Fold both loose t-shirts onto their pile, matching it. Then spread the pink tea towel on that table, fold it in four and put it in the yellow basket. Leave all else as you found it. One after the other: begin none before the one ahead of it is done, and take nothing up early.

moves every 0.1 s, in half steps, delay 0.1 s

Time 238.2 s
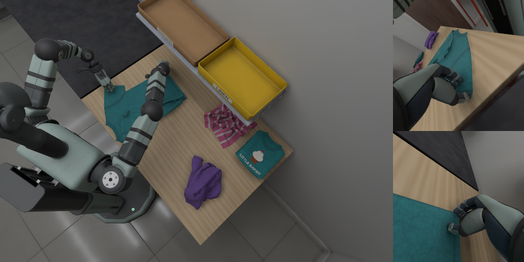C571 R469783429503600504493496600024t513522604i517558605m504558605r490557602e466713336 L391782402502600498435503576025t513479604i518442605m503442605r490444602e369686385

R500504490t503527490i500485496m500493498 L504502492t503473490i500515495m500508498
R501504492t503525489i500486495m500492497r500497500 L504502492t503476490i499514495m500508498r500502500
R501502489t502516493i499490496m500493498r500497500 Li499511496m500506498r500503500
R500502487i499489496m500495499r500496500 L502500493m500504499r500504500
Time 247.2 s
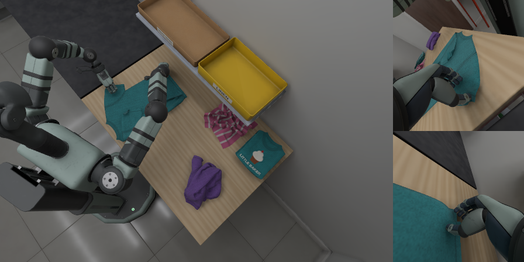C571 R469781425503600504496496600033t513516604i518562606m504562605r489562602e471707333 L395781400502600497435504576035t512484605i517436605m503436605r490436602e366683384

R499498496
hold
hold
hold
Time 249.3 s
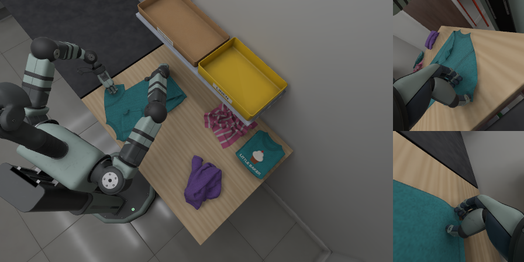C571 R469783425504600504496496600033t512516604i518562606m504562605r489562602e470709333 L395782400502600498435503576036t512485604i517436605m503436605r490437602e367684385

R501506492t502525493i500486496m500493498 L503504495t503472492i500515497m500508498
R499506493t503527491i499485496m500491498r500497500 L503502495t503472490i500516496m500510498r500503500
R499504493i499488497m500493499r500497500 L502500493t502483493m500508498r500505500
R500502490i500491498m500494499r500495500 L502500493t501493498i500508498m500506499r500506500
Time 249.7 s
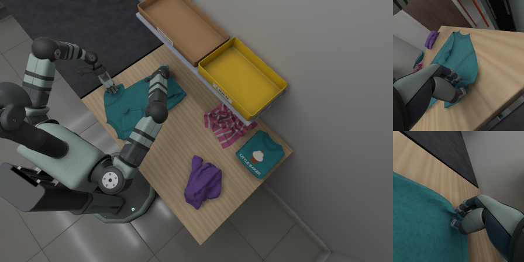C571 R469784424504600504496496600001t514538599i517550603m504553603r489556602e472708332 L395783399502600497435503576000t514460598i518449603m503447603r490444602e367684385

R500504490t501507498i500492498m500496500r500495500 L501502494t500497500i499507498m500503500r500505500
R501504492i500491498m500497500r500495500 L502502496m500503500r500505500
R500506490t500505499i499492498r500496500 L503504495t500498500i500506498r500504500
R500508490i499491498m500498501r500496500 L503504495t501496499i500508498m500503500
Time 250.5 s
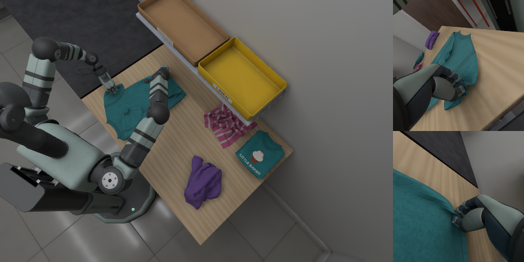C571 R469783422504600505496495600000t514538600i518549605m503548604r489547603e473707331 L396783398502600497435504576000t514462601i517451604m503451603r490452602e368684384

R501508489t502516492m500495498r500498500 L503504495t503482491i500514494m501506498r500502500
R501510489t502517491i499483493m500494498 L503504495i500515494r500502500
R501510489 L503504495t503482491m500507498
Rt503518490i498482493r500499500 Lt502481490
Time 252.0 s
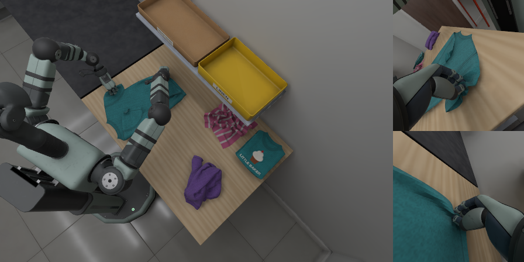C571 R470783421503600505496495600000t514540601i520548605m504546604r489542602e474706330 L397783397502600497435504576000t514461601i520452605m504453604r490457603e369684384

Le467498511
L499504498e453498515
Rt503520489 Le447498514
L499502498e446502515
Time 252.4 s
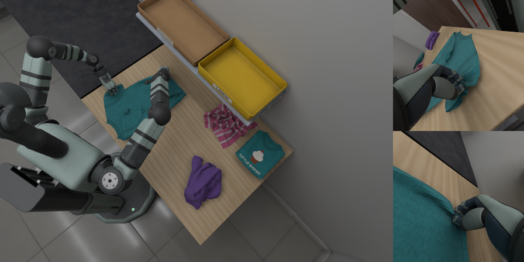C571 R470783421503600505496495600000t514540601i520548605m504546604r489542602e474706330 L397783397502600497435504576000t515461601i520452605m504453604r490457603e360682386

Le447506514
Ri496482492 Lt502480489i496517493e450510514
Le450514514
Le452518513
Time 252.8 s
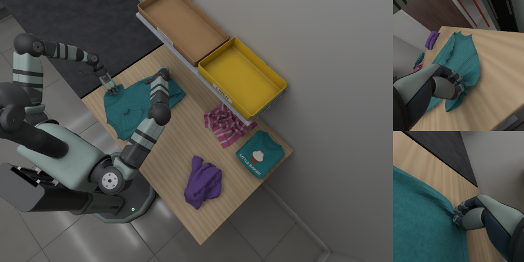C571 R470783421503600505496495600000t514540601i522546605m504546604r489542602e474706330 L397783397502600497435504576000t513461601i517451605m504453604r490457603e348683388

Rm500492497r500499500 Li500518492m500508497r500501500e454524513
R498508494 L500496497501500502500e466516509
R499504493498496501500 L502486496504500502500e484498500
R501500492501494502500 L505478491505502503500e498484491
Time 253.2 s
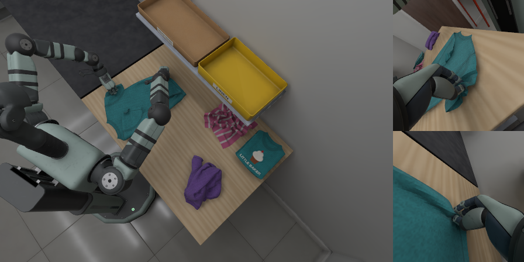C571 R469783421503600505495495600000t514540601i522545605m503545605r489541602e475706330 L397782397502600497435503576000t513461601i516451605m504454605r490457603e341685389

R503494490501492502500 L510470487505502503500e503480488
R505490491504492502500 L512466483505500503500e504476486
R504486492504492502500t503520489i494484493m501493496 L511464481505500503500e506474485
R504484492504490502500 L514464479504500505500
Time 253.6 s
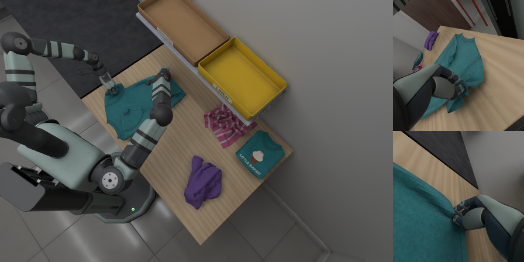C571 R470781420502600507489493599000t513540601i521546605m503545605r489541602e477705328 L399775394499600501436498577000t513461601i516451605m504454605r490457603e341680386

R505484491504490502500i495483492r500499500 L517464476504500505500
R508486491504490502500t504520488i497481491m500492496 L519464472505502503500
R508486491507490502500 L522466470507502505500
R508486488507488502500 L524466466507500505500
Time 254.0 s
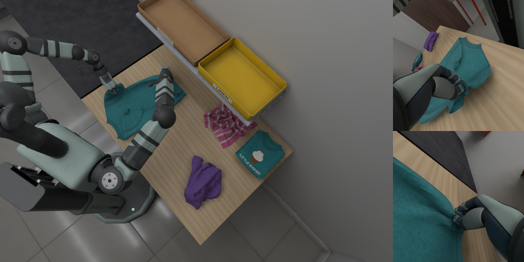C571 R471779419500600510483490598000t512541601i519547606m503545604r489540602e481704325 L403769389496600504436494577000t513461601i516451605m504454605r490457603e343674382

R510486487505488503500 L527468463507500505500
R510488487505488503500 L529472459507500505500
R510490487507488502500 L531478455507500505500
R510492487507488502500 L534482455507502505500
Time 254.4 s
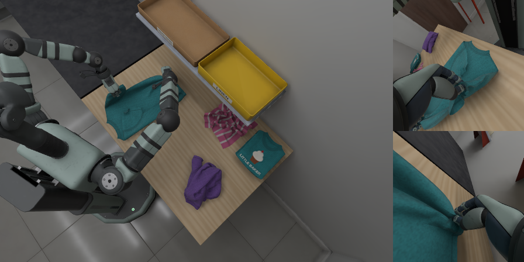C571 R473776416497599515473485595000t512541601i519547606m502545604r489540602e485703321 L410762381492599510437487576000t513461601i516451605m504454605r490457603e347668376

R513494487507488502500 L532486454507502505500
R510496487505486503500 L532492454505500503500
R510498487505486503500 L532498454505500503500
R510500487506488501500 L532504454507502505500
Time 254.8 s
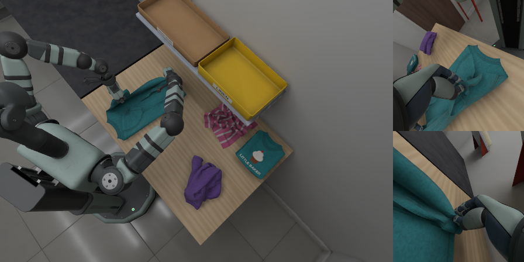C571 R476775414493598519464480591000t512541601i518546606m502545604r489540602e488705318 L417760371488598515438481576000t513461601i516451605m504454605r490457603e354665372

R510502487506488501500 L532510454507502505500
R510502487505488503500 L530514458507500505500
R511504488505488503500 L529518459507500505500
R507506489507488502500 L526522462505500503500
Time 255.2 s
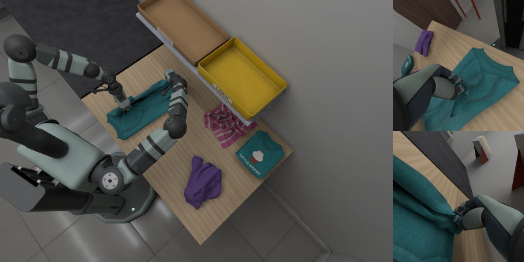C571 R478776412489597522456476586000t512541601i518546606m502545604r489540602e491707316 L424763362484597520439474575000t513461601i516451605m504454605r490457603e365665368

R505506491507488502500 L524526466505502503500
R505508491504490502500 L521528468505502503500
R505510491504490502500 L517528474505500503500
R505508493504490502500 L514528476505500503500
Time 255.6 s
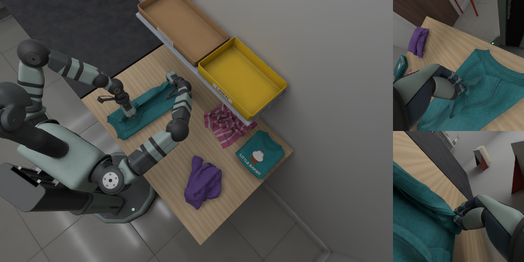C571 R480778410486596525450472582000t512541601i518546606m502545604r489540602e492710315 L429769356481595524441470575000t513461601i516451605m504454605r490457603e374667365

R503508495504490502500 L514530479505500503500
R502508493504490502500 L511528481505500503500
R501508494504492502500 L509526485505502503500
R502508496504494502500 L507524487504502502500
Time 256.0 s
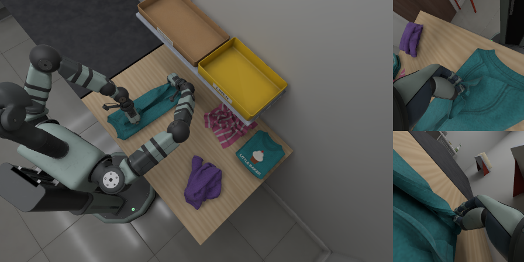C571 R481780409483595527445468577000t512541601i518546606m502545604r489540602e493714315 L432775352478594528442465574000t513461601i516451605m504454605r490457603e382670362

R500506497504494502500 L504522489504500502500
R499504498503494500500 L502516493
hold
R496498498
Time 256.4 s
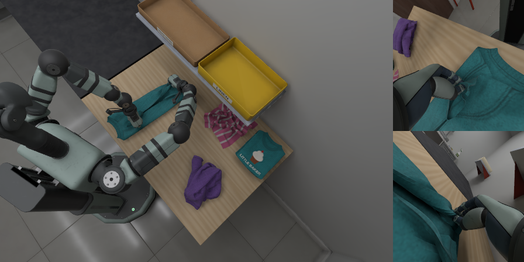C571 R481781409481594528442467574000t512541601i518546606m502545604r489540602e493716315 L433779351477593529443463573000t513461601i516451605m504454605r490457603e386672361

hold
hold
hold
R497498500
R496498501 L496500501
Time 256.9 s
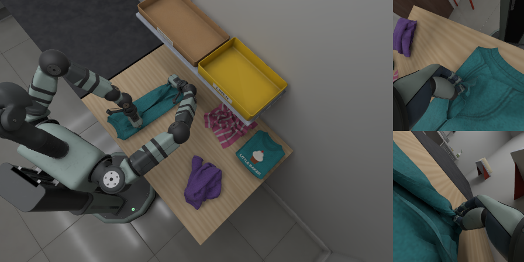C571 R481781409481594528442467574000t512541601i518546606m502545604r489540602e493716315 L433779351477593529442463573000t513461601i516451605m504454605r490457603e386672361

R493498501 L494500502
hold
hold
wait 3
R497494502499502498500 L494488505499500498500e489500512
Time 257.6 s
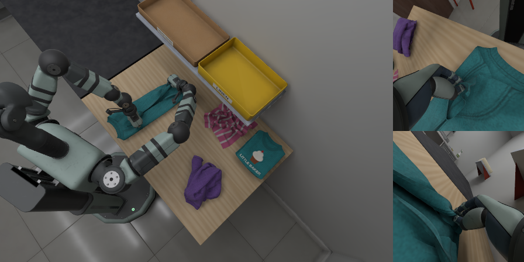C571 R481781409481594528442467574000t512541601i518546605m502545604r489540602e493716315 L433779351477593529442463573000t513461601i516451605m504454605r490457603e386672362

R495492504498502497500 L490476510496500498500
R491488507496504495500 L484466518495500497500
R489488512496506495500 L477458523493500495500
R488486514496506495500 L472454530492500493500
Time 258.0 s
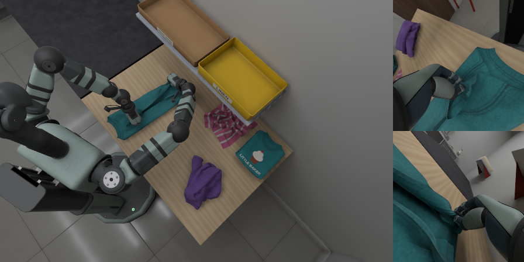C571 R480779411484595526444470577000t512541601i518546606m502545604r489540602e491713317 L430772355480594526442467574000t513461601i516451605m504454605r490457603e378668365

R488488514495508494500 L470452536491500492500
R486490514492508493500 L468454540491500492500
R484490515492510493500 L467458542491500495500
R482492516492512493500 L464462544492500496500
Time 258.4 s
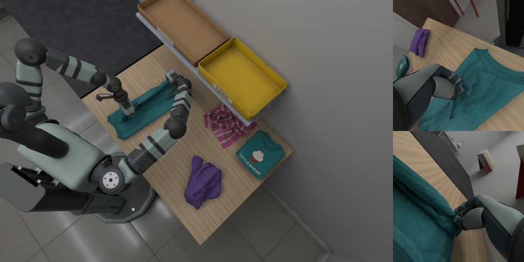C571 R478778414489597523447475581000t512541601i518546606m502545604r489540602e488709320 L425764362485597520440475576000t513461601i516451605m504454605r490457603e364665369

R482494516493512495500 L463466547493500495500
R481496518492512496500 L460476550492500493500
R479500519492512496500 L459488551493500495500
R477508523493512495500 L459504551495500497500
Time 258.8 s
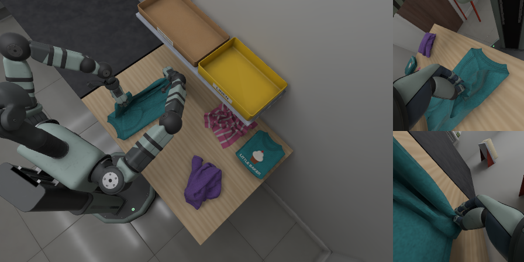C571 R474777418495598517454482587000t512541601i518546606m502545604r489540602e483707324 L417758372489598514439482577000t513461601i516451605m504454605r490457603e352665372

R479514519495512497500 L465512543496500498500
R494508505499502498500 L493512508501500502500
R507498489504492502500 L524510469509500505500
R517494479508488504500 L540510445512500508500
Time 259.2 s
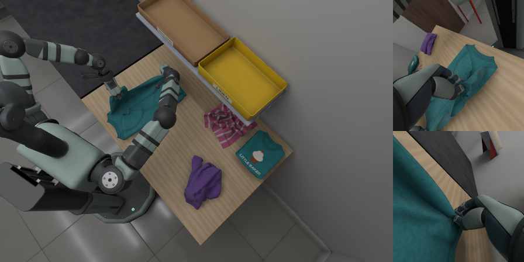C571 R472779421497599516456485589000t512541601i518546606m502545604r489540602e481708326 L413760377489598514439482577000t513461601i516451605m504454605r490457603e352665373

R517496479509486505500 L544514440512500508500
R515500483509486505500 L538526445511500507500e560506486
R511502488509486505500 L533536451511500507500e563512489
R508504488509486508500 L531540455509500508500
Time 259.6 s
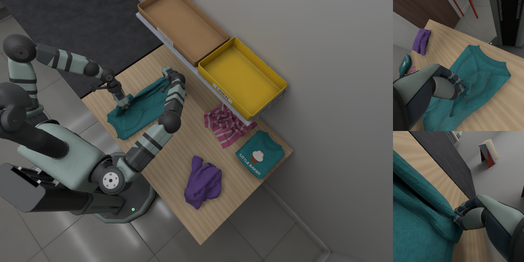C571 R475779418492597521449478583000t512541601i518546606m502545604r489540602e485711323 L421765366483596521441473576000t513461601i516451605m504454605r490457603e365666369

R508502488509488508500 L529540459508500507500
R508504488509490505500 L524544463509502505500
R505504491509492505500 L519540469508502504500
R502506493507494505500t505521488 L513534477505500503500
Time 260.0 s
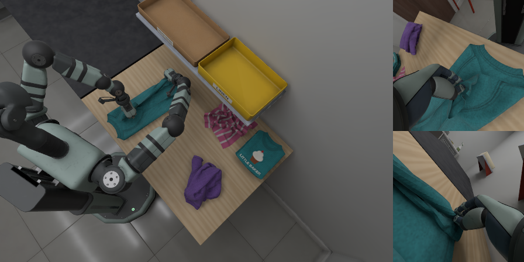C571 R477780416485595527443470577000t512541601i518546606m502545604r489540602e488716320 L427774359478593528443464574000t513461601i516451605m504454605r490457603e378669365

R501504494505496503500 L507526487
L502512493
hold
hold
